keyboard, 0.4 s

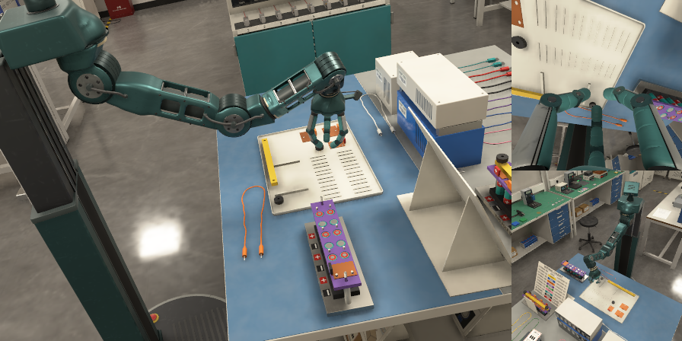R 72 721 1131, -14 99 -9, -13 -10 -99, 25, tips 0 -20 153, 18 10 153, -18 10 152. Base. Camera 880, -10 57 82, 98 18 0

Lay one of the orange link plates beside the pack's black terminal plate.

> a3 r4 w103 i1 q17 l4 x1
